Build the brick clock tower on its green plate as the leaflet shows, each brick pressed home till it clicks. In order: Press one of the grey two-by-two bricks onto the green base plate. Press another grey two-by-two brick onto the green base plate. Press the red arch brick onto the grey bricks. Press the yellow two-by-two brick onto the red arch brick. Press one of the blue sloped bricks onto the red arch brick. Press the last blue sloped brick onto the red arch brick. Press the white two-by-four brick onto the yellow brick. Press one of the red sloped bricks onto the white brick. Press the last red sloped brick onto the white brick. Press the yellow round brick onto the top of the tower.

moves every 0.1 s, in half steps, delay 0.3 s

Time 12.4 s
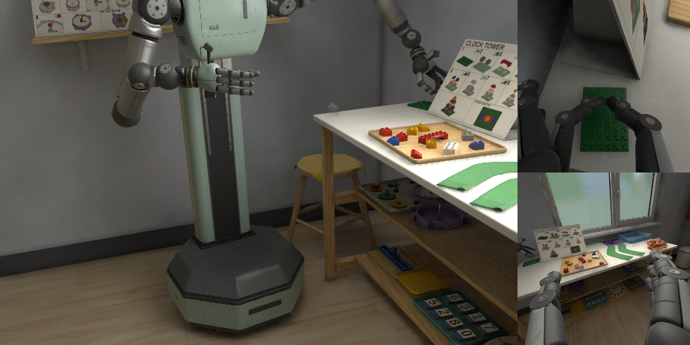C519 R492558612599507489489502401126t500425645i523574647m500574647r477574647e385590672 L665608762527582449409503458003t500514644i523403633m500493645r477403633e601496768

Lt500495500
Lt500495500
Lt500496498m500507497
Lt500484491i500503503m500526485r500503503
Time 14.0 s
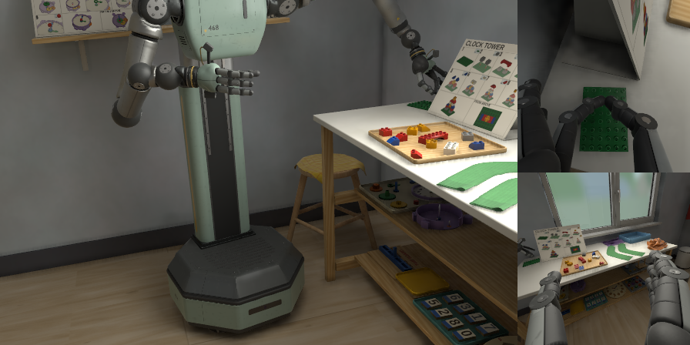C519 R492558612599507489489502401126t500425645i523574647m500574647r477574647e385590672 L665608763527582449410503457000t500510645i523409638m500496646r477409638e601496767

B484457513
B482450515
B480443517
Lt500498499 B479441518
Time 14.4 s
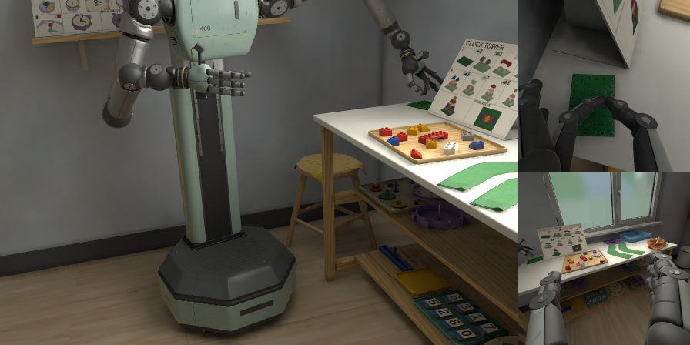C519 R484558611599507492491502400126t500425645i523574647m500574647r477574647e377590670 L653608766528582450411503455000t500510645i523410638m500496646r477410638e591496769

B478439518
B479441517
Lm500503499 B480445516
B482450515
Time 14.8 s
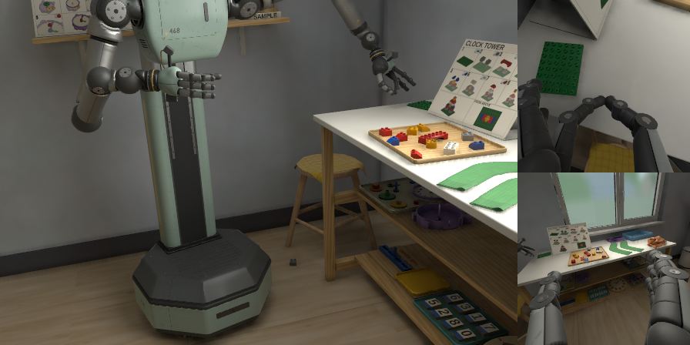C519 R463558609600507497497502400126t500425645i523574647m500574647r477574647e355590662 L624608773531582451413503451000t500510645i523410638m500496646r477410638e564496772

B485457513
Lm500503498 B488467511
B492477507
B496488503
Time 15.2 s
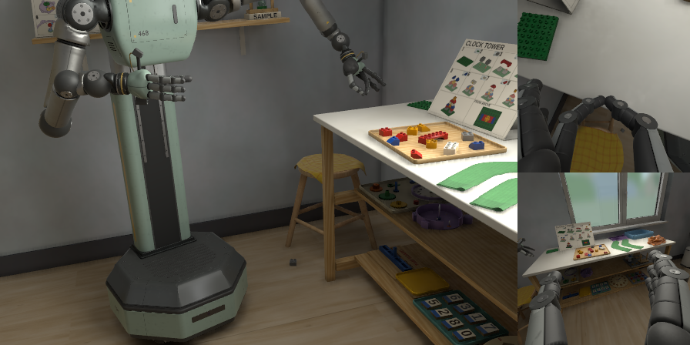C519 R444558606600507502501502400126t500425645i523574647m500574647r477574647e333590654 L597607777533582453416504447000t500510644i523410638m500495647r477410638e536496774

hold
hold
hold
hold
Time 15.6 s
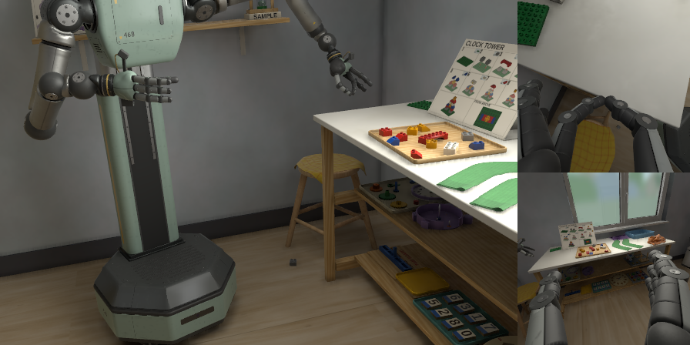C519 R436558605600507503503502400126t500425645i523574647m500574647r477574647e323590649 L586607778534582453417504445000t500510644i523410638m500495646r477410638e523496775

hold
hold
hold
hold
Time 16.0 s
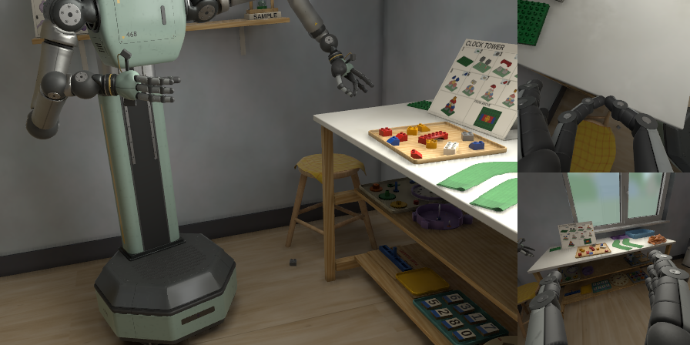C519 R438558605600507503503502400126t500425645i523574647m500574647r477574647e323590650 L588608779534582453416503445000t500510644i523410638m500495646r477410638e524496775

hold
hold
L494488501t500501499i500498499m500500499r500498499
L490480503500498500500t500511500i500494496m500488501r500494496
